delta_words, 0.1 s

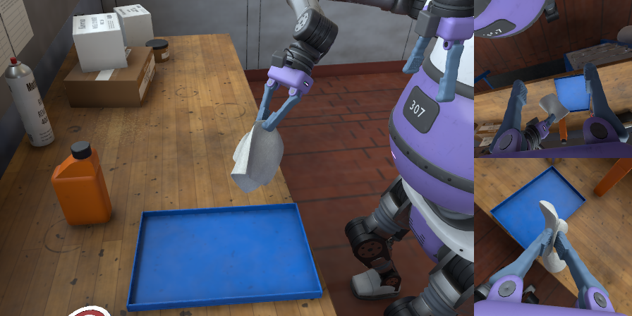R 60 420 678, -47 76 -45, -63 7 77, 3. L 345 304 638, 0 100 0, 15 0 -99, 100. Camera 645, 0 60 80, 100 0 0

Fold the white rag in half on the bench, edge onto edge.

R right 12 down 1 away 32 tipnear 2 ccw 3 close 3 L right 0 tipaway 0
